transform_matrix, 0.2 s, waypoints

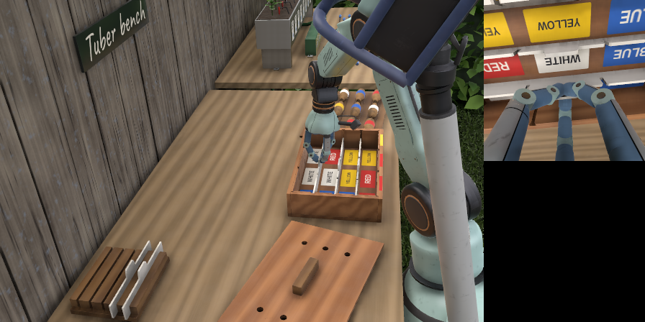R 305 -288 73, 4 5 -100, 42 91 6, 0, tips 0 -7 146, 6 2 145, -8 6 146. Base. Camera -81 975 846, 39 -77 -50, -91 -40 -9
matrix: -0.908 0.416 0.043 0.305 0.418 0.907 0.048 -0.288 -0.019 0.061 -0.998 0.073; gripper: 0.000; thumb: 0.000 -0.007 0.146; index: 0.006 0.002 0.145; middle: -0.008 0.006 0.146
base: 0.000 0.000 0.000

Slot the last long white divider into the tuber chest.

matrix: -0.909 0.415 0.044 0.305 0.417 0.908 0.046 -0.288 -0.021 0.060 -0.998 0.061; thumb: 0.000 -0.006 0.146; index: 0.005 0.002 0.145; middle: -0.007 0.006 0.146
